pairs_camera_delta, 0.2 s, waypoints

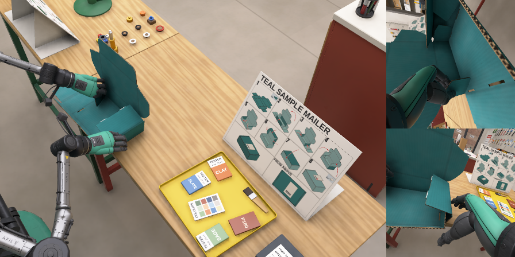R -301 57 1421, -3 29 96, 92 -36 13, 96, tips 15 -8 124, 21 104 125, 4 103 125, -12 104 122, -28 102 103. L -365 -144 1595, 30 -3 95, -88 -40 27, 0, tips 14 -39 124, 20 -51 126, 5 -50 124, -13 -48 122, -28 -50 109. Base. Camera 2048, 0 -61 -79

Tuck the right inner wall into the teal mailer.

R: position x=+1 y=-4 z=+4 rotation rx=-0.5 ry=+1.2 rz=+1.6 grip=-8 thumb thumb_x=+0 thumb_y=+8 thumb_z=+2 index index_x=+0 index_y=-8 index_z=+2 middle middle_x=+0 middle_y=+0 middle_z=+0 ring ring_x=+0 ring_y=-6 ring_z=+0 little little_x=+0 little_y=-4 little_z=+2 | L: position x=+0 y=+5 z=+7 rotation rx=-0.7 ry=-0.5 rz=+0.4 grip=+1 thumb thumb_x=+4 thumb_y=-27 thumb_z=-12 index index_x=-1 index_y=+17 index_z=-8 middle middle_x=+0 middle_y=+10 middle_z=-6 ring ring_x=+1 ring_y=+4 ring_z=-2 little little_x=-6 little_y=-2 little_z=+1 | base forward=+0 left=+0 turn_left=+0.0
